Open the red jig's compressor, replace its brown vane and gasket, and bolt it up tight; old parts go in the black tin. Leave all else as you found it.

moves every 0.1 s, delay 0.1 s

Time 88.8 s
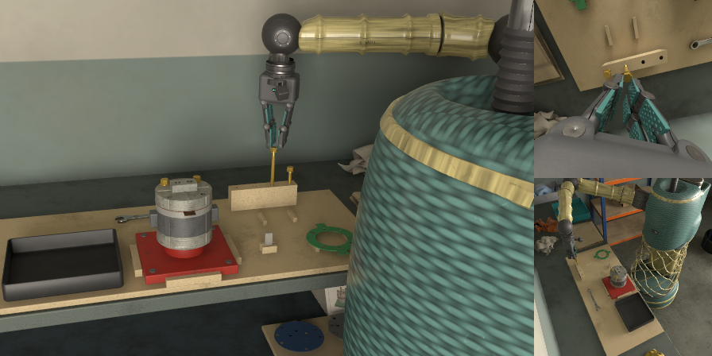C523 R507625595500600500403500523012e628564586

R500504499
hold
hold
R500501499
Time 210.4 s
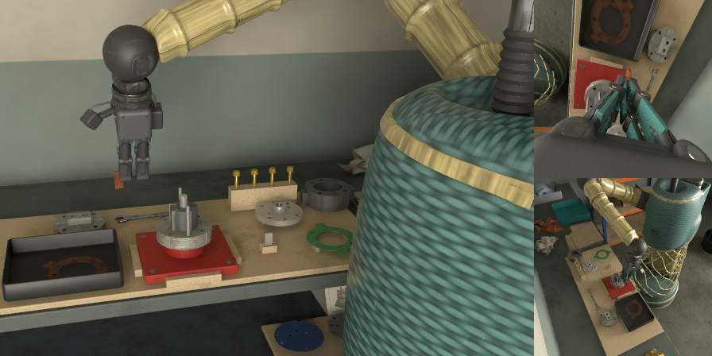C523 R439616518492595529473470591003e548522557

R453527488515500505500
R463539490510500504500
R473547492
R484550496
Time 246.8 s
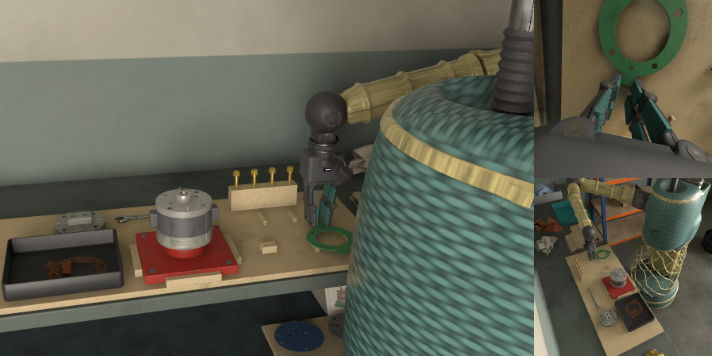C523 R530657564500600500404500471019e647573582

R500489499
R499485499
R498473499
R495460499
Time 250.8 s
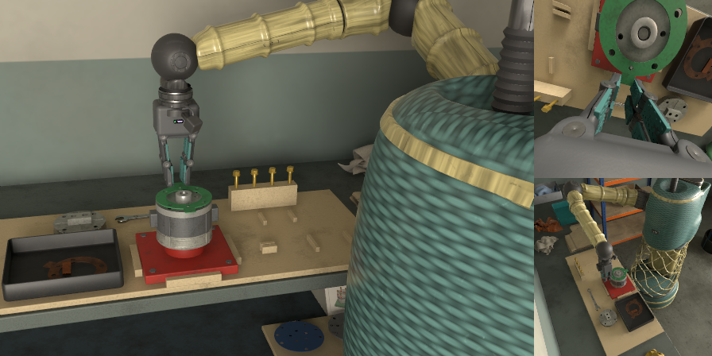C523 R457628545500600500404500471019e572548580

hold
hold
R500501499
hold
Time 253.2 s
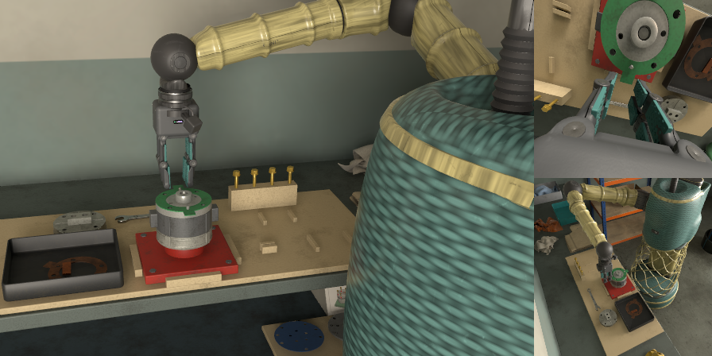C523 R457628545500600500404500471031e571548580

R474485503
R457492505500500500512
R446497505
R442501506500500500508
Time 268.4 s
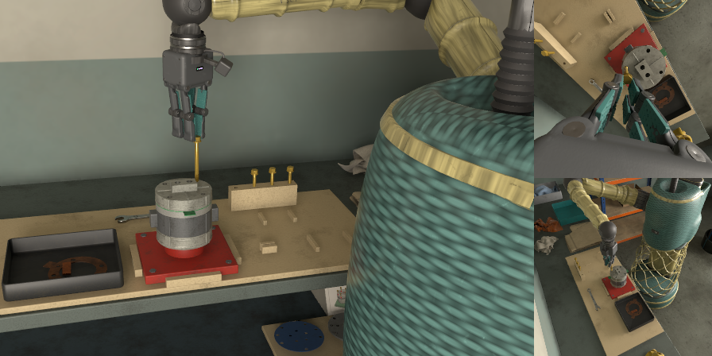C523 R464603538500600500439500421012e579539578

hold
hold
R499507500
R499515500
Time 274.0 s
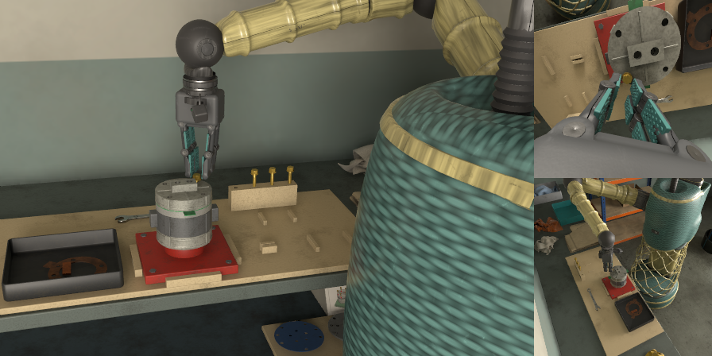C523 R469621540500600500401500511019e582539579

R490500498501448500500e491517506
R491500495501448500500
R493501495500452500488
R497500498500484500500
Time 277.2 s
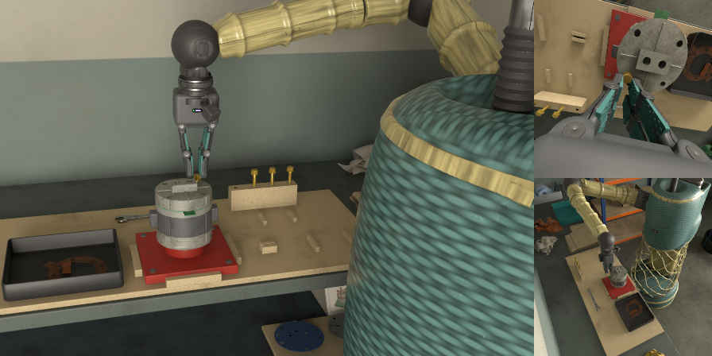C523 R468621540500600499401500489012e580543580

R509500497500551499500
R508500495499550499500e505486494
R507500494499549499500e504487494
R506500493499549499500e502485493
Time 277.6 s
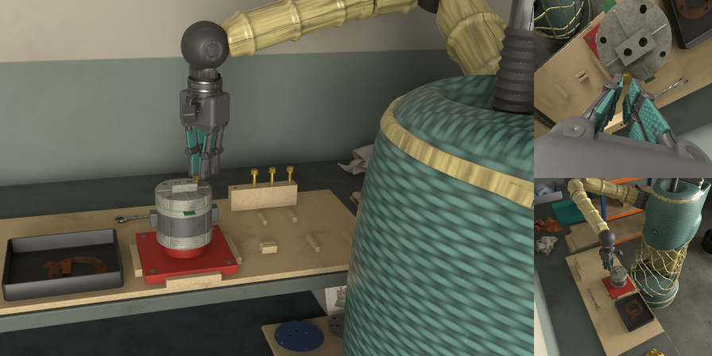C523 R472621539499600500422499562012e584536578

R505500492499549500500
R503500493499536500500
R501500497499516499500
R500500499
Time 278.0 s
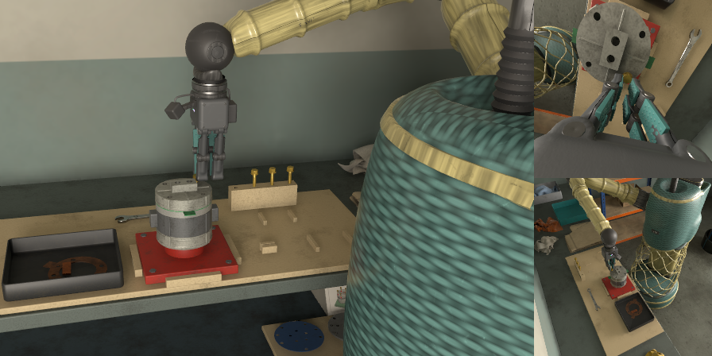C523 R474621537499600500471500596012e584530574

hold
R500500499500500500510
R499500502500487500507
R497500505500466500500
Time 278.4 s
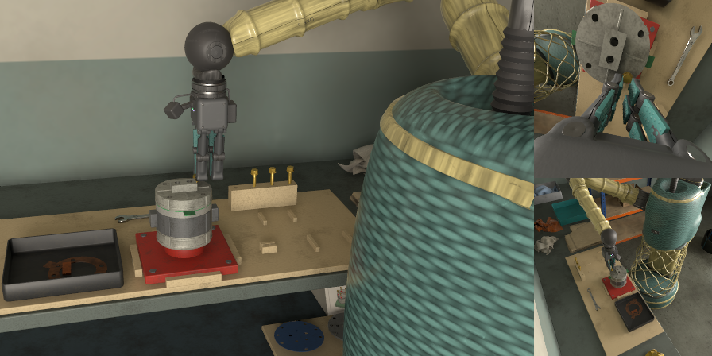C523 R474621537500600500469500595012e584529574

R495500507500454500500
R494500506501451500500
R492500505501450500500
R491500504500450500500
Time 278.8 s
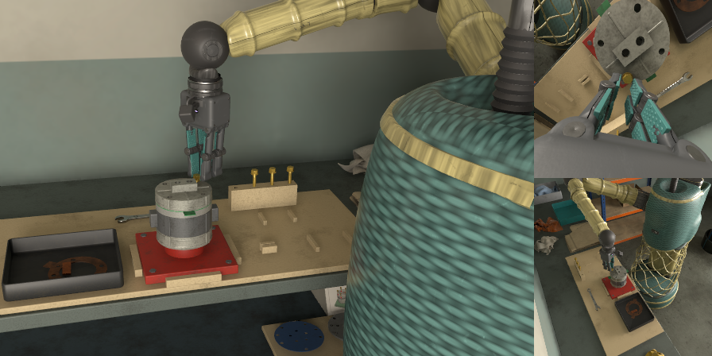C523 R471621539500600500416500554019e584536577

R491500503500449500500
R491500501501448501500
R490500499501448501500e492516505
R490500496501449500500e490516505
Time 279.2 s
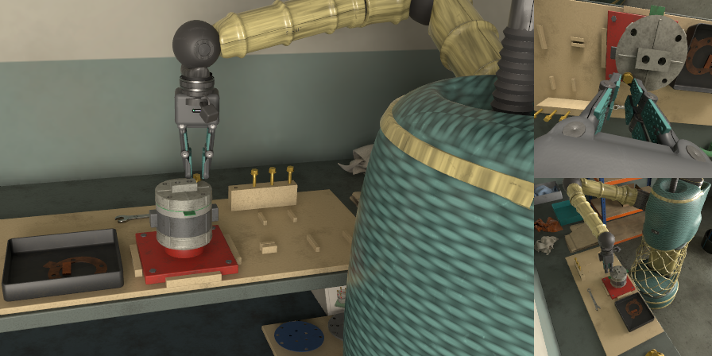C523 R467621540500600500402500479019e581542580

R492500495501449499500
R495500496500468500488
R501500500500509500500
R507500504500540500500
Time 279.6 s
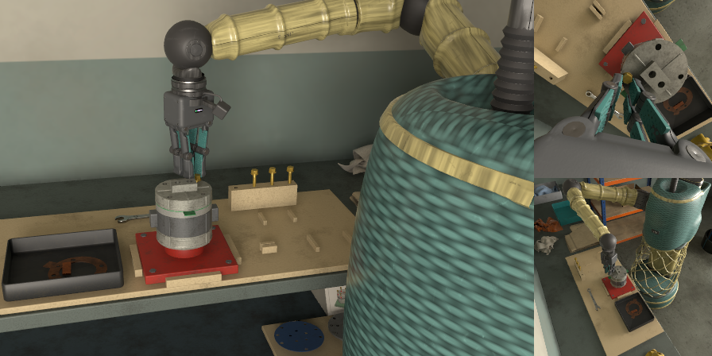C523 R465621539500600500427500432014e577548581

R509500504500551500500
R510500502500552500500
R510500500499551500500
R510500498499551500500
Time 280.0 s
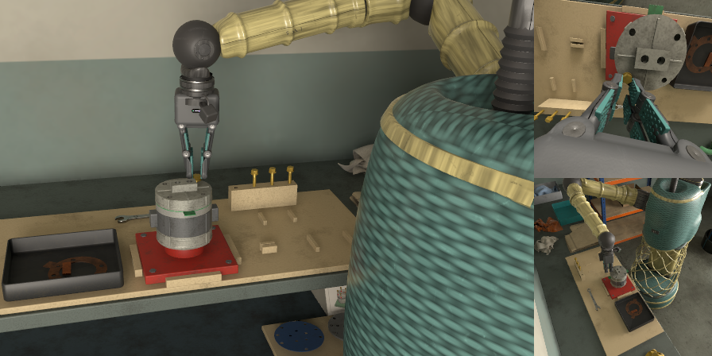C523 R468621540500600500400500500013e581542580

R509500496499551499500e506487495
R508500495499550499500e504487494
R507500493499551499500e504484493
R506500492499551499500
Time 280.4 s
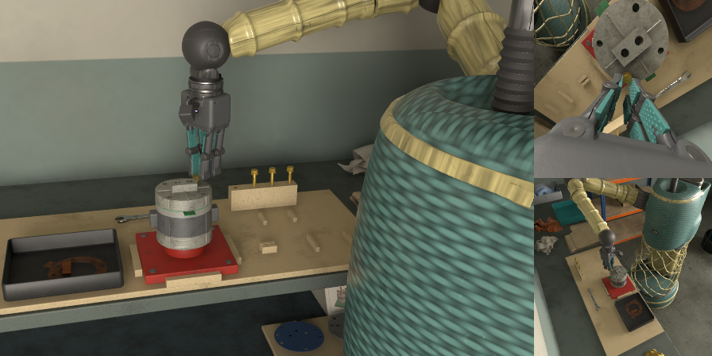C523 R472622539499600500429499570013e584536578

R504500492499546499510
R501500497499512499505
R497500505500472499500
R495500509500453500500
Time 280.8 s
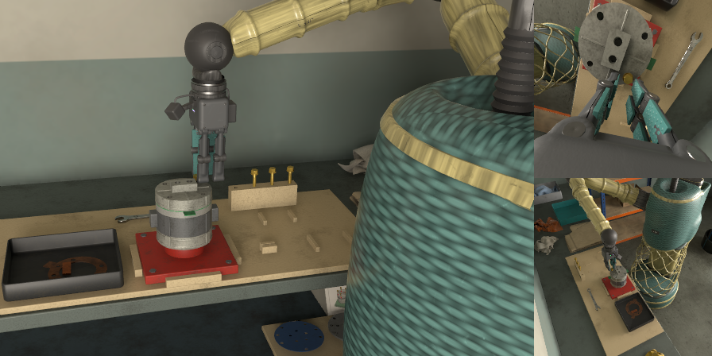C523 R473621537500600500459500591019e584530575

R494500507500449500500
R493499505501449500500
R491500504501449500500
R490501502500449500500
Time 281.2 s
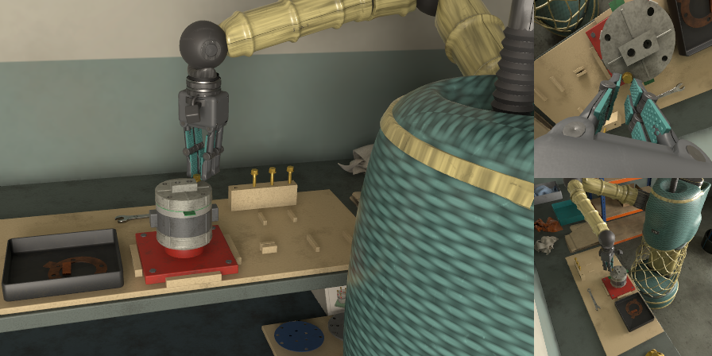C523 R470621540500600500407500536019e583538578

R490500500500449500500
R491499499501449500500e491516505
R491499496501449500500
R492501495501449500500
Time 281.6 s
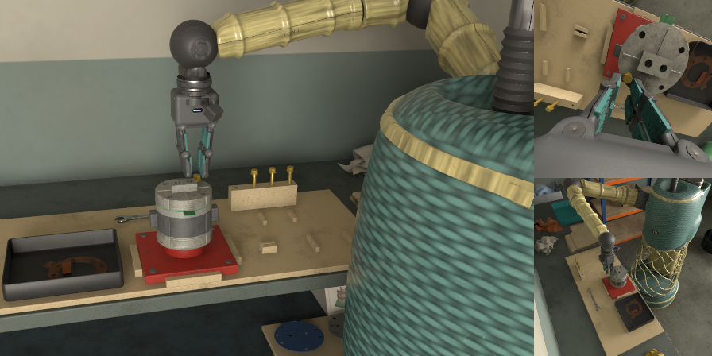C523 R466621540500600500408500460019e580545580

R495501496500469500489
R501500501500510500500
R506500504500540500500
R509500504500550500500
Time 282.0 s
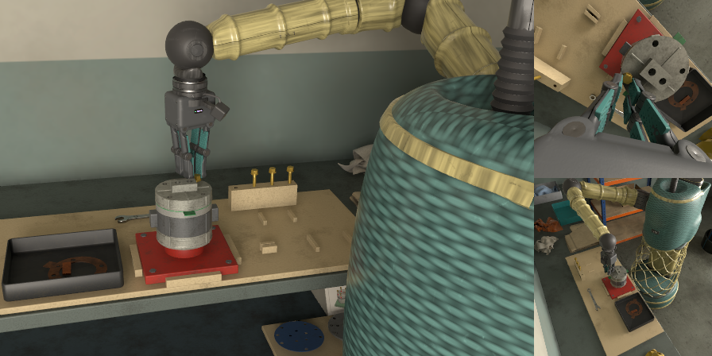C523 R465622539500600500417500445014e578547581

R510500502499553500500
R510500500500552500500e508488496
R510500498500551500500
R509500496499551499500
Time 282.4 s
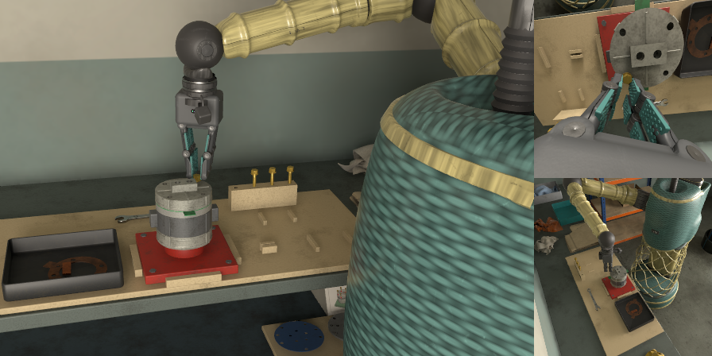C523 R469622540499600500402499520014e582541580

R508500495499550499500
R507500493499549500500
R505500492499549500500
R504500493499543499500
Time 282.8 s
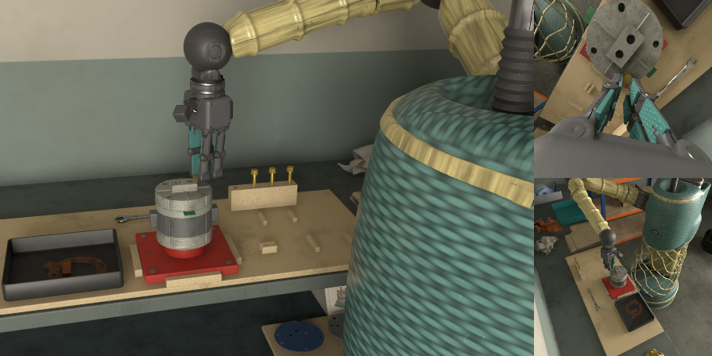C523 R473622538499600500444499583014e584534577

R502500495499524499500
hold
hold
R499500503500479500510
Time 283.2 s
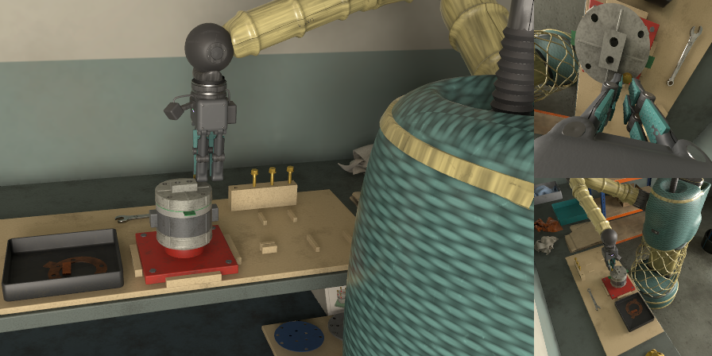C523 R474622536500600500472500596014e584529574

R496500507500458500505
R494499508500450499500
R493500507500450500500e497520509
R492500505501450500500e496520509
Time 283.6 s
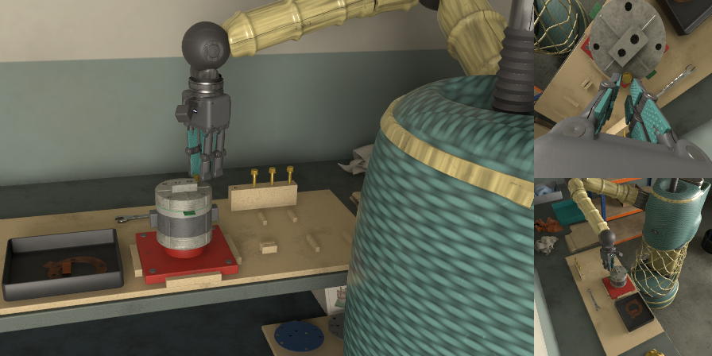C523 R472622539500600500423500563019e584535577

R492500504501449500500
R490500502500449500500
R490500499500449500500
R490499497501448500500
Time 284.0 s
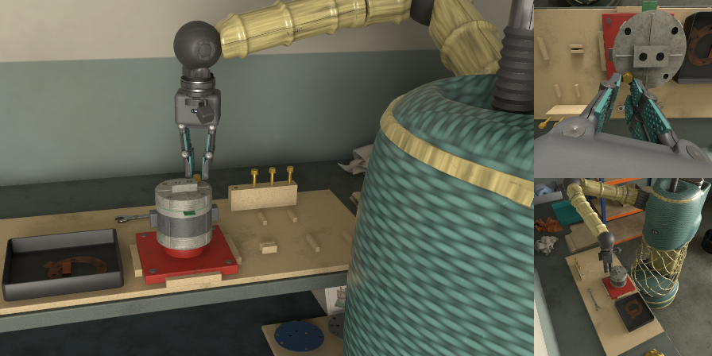C523 R468622540500600499400500491019e581543580

R492500496501448500500
R492500495501451500488
R497500498500484500500
R503500502500525500500e505497500
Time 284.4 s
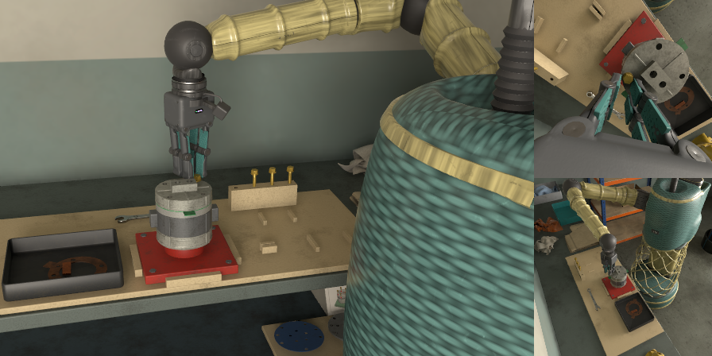C523 R464622539500600500430500429015e577548581

R508500504500546500500
R510500503500552500500
R510500501500552500500
R510500499499551500500
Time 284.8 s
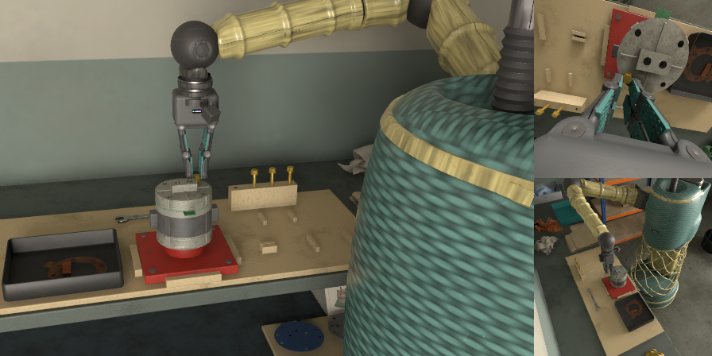C523 R468622540500600500401500488014e580544580

R509500497499551500500
R508500496499551500500
R507500494499551500500
R506500492499551499500
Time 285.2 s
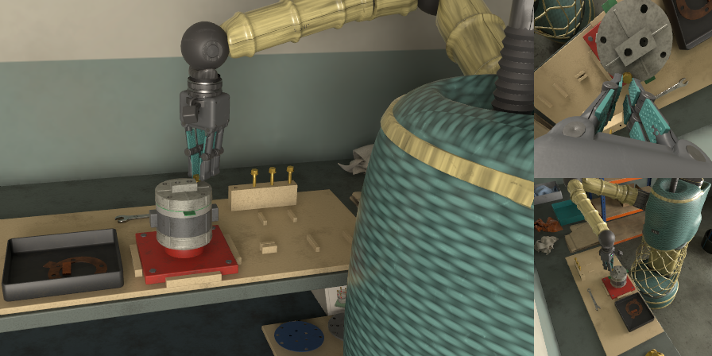C523 R472622539499600500421500562014e584537578

R504500491499550499500e500484492
R502500494499534499510e499491495
R499500501500495500505e500504502
R496500506500462500500e500515508
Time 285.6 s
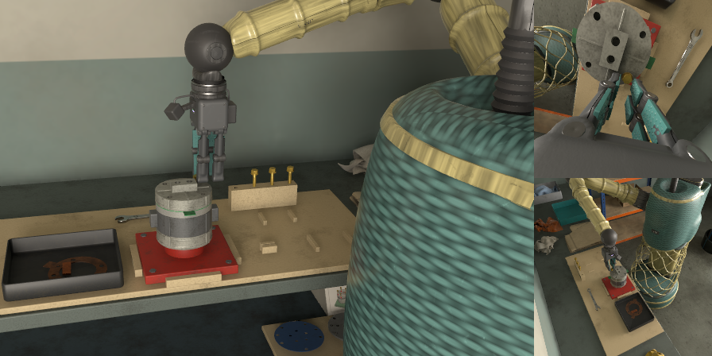C523 R473622537500600500466500594024e584531575

R495500508500450500500e499519509
R493500507500449500500e497518508
R492500505500449500500e495517507
R491500503501449500500e493516506
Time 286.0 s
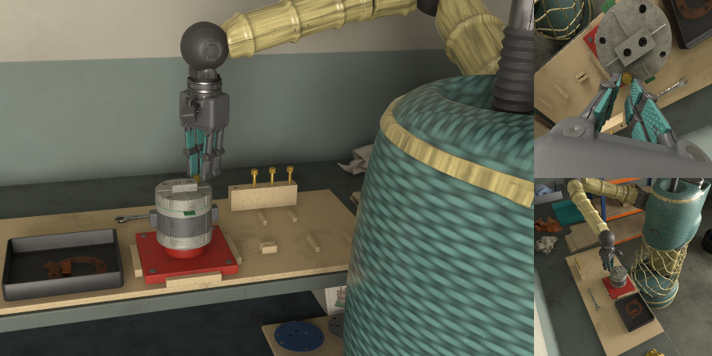C523 R471622540500600499412500547019e584538578

R491500501501449500500e492515505
R491500500501449500500e491514504
R490499498501450500500e491512503
R491500496501450500500e490513503
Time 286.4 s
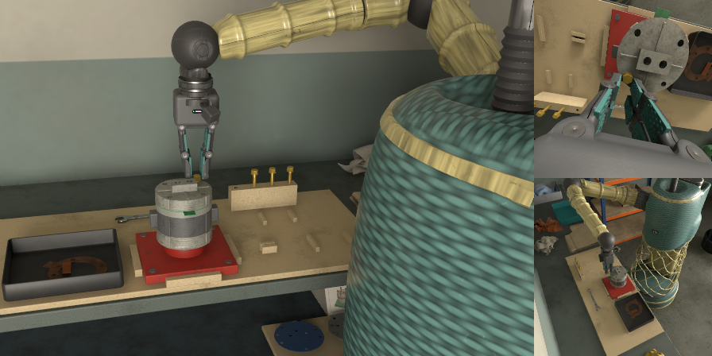C523 R467622540500600500404500471019e580544581

R492500494500452500489
R498500498500484500500
R504501503500525500500
R508500504500546500500
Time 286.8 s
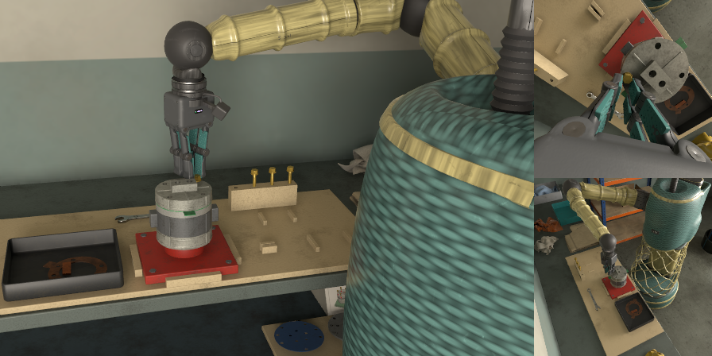C523 R465622539500600500423500436014e577548581

R509500503500552500500
R510500501500553500500
R510500499499552500500
R509500497499551499500
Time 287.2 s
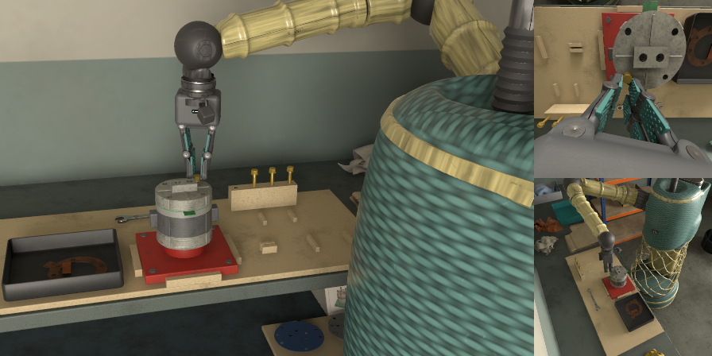C523 R469622540499600500400499510014e581542580

R508500496499550499500e504487495
R507500494499549499500e504486494
R506500493499549499500e502485493
R505500492499549499500
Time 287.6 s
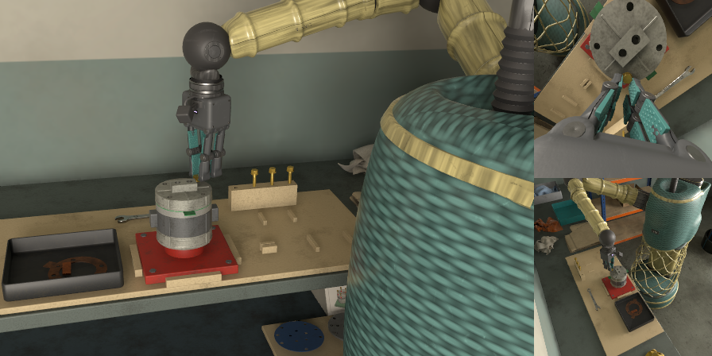C523 R473622538499600500435500576013e584536578

R502500493499536499500
R501500497500516500500
hold
hold
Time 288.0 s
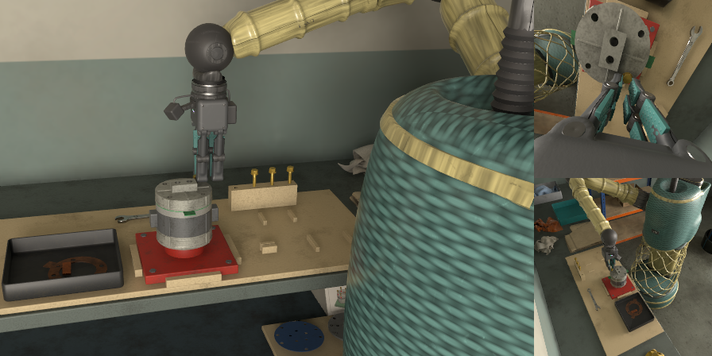C523 R474622536500600500472500596013e584531575

R498500504500479499510
R496500507500458499506
R494500507500451500500
R493500506501450501500
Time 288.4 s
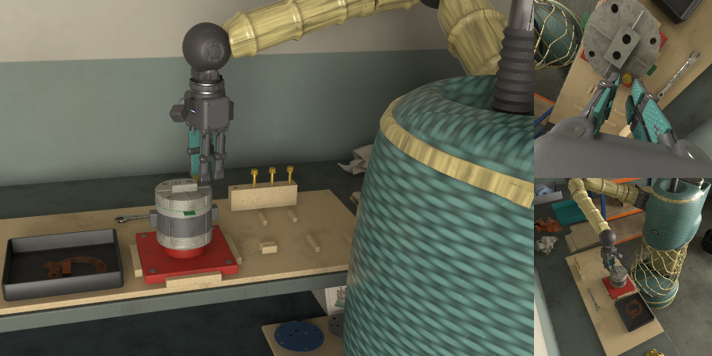C523 R473622538500600500436501577019e584534576

R492500505501450500500
R492500504500450500500
R490500502500449500500
R490500500501448500500e491516505
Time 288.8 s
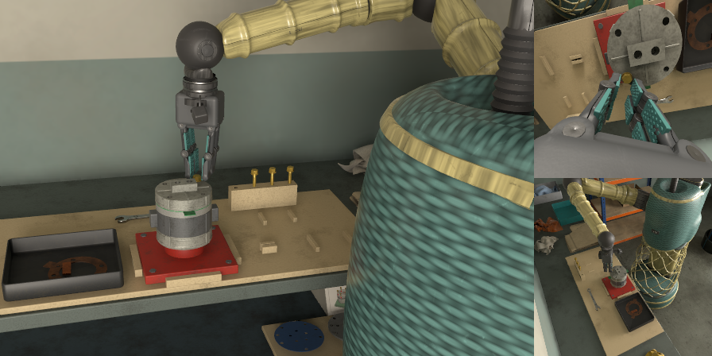C523 R469622540500600499401500511020e582541579

R490500497501448500500e491516505
R492500496501449500500e491514504
R493500495500452500488
R497500498500484500500
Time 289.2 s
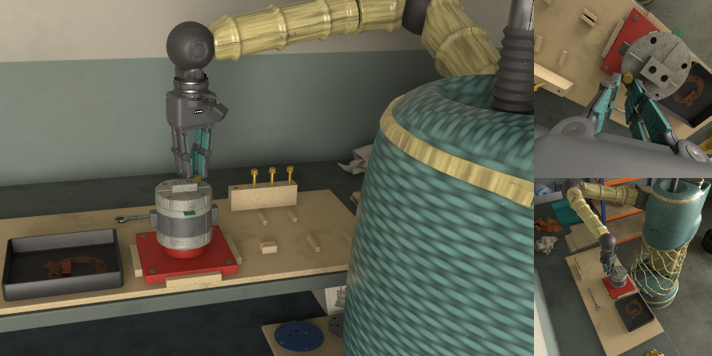C523 R465622539500600500422500437020e578548581

R503501502500525500500
R508500504500546500500
R510500503500551500500
R510500501500552500500
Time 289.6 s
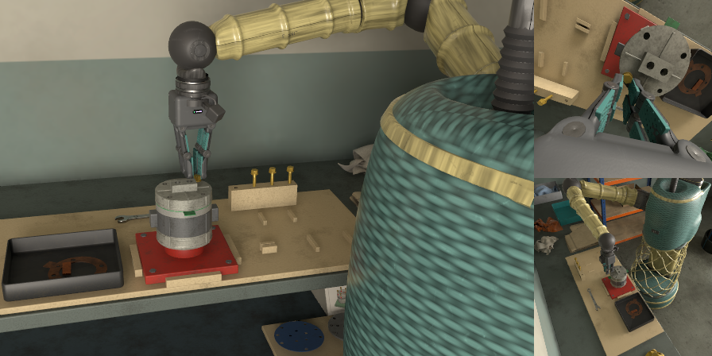C523 R467622540500600500405500469012e579546581

R510500499500551500500
R509500497499550499500e506488495
R508500496499551499500e505488495
R507500494499551499500
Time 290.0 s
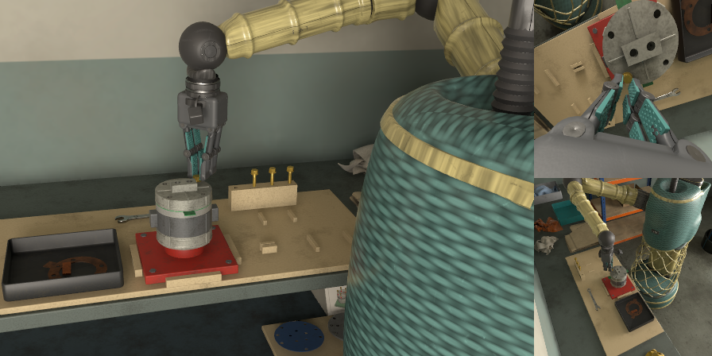C523 R471622540500600500411500545012e583540579

R506500492499551499500
R504500491499551500500
R502500494499535500510
R499500501500495500507
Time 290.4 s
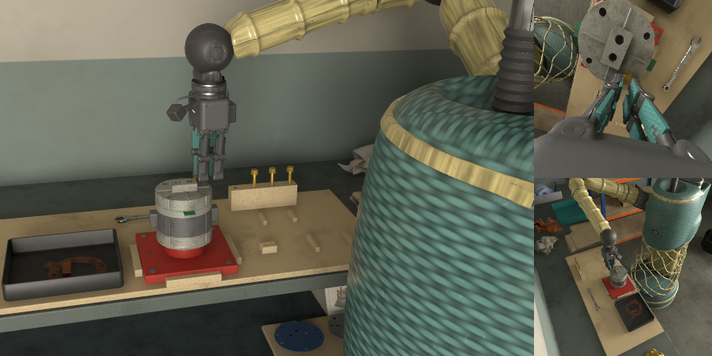C523 R474622537499600500465500594012e584532576

R496500506500462499500
R495500508500450499500
R493500507500449500500
R492500505500449500500
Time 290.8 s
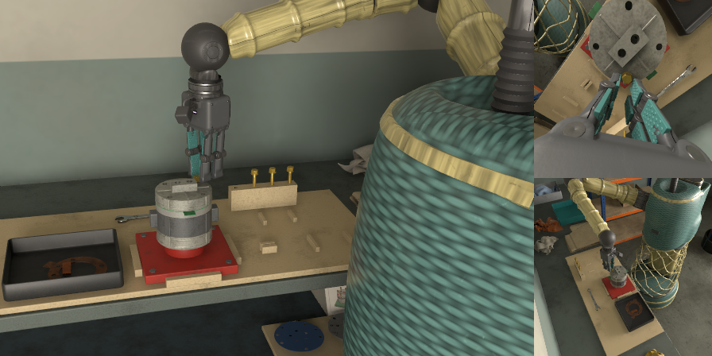C523 R472622539500600500422500563019e584536577

R491500503501449500500
R490500501501449500500e493517506
R490500499500449500500
R491500498500449500500
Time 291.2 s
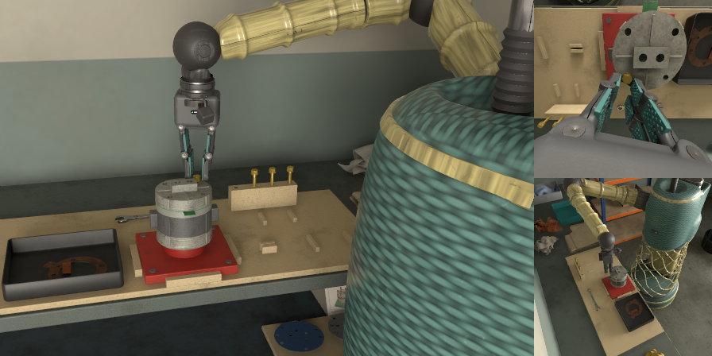C523 R468622540500600500400500490019e581543580

R492500497501449500500
R493500495501452500488
R497499497500484500500
R503500502500526500500
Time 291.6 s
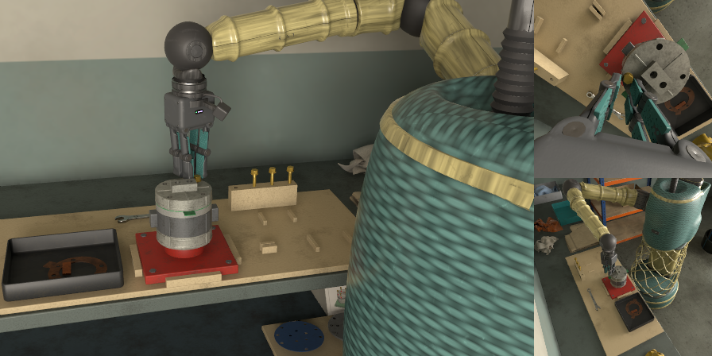C523 R464622539500600500430500429014e577549581

R508500505500547500500
R509500503500552500500e510489498
R510500502500552500500e510490498
R510500500499551500500
